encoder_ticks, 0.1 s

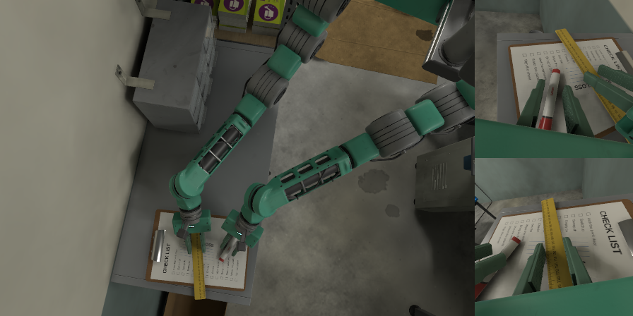R joints 13 14 40 39 63 -65 139, 725 -262 1115, 71 43 -56, 52 -86 0, 33. L joints -38 37 40 6 134 53 32, 677 -175 1126, 73 -9 -68, -12 -99 0, 32. Torso joints 515. Base. Camera 578 -197 2102, -18 -8 -98, -44 90 1
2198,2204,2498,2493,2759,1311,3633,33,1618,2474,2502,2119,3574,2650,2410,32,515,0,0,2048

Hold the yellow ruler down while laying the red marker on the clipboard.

2197,2200,2507,2486,2758,1311,3634,27,1609,2373,2592,2219,3578,2748,2330,32,512,0,0,2048
